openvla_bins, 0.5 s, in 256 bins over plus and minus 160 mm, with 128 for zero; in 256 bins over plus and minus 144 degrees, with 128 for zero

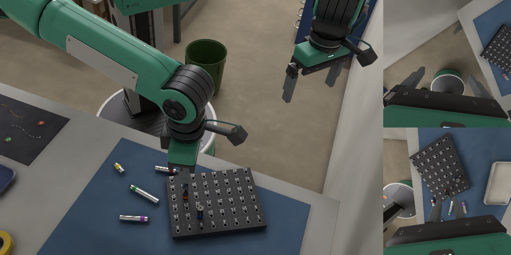R -10 85 728, -1 66 75, -16 74 -65, 28. L 262 -88 816, -1 66 75, -90 32 -30, 110. Camera 729, 1 -66 -75

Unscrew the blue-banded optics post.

150 158 110 128 126 125 65 128 128 128 128 128 128 255
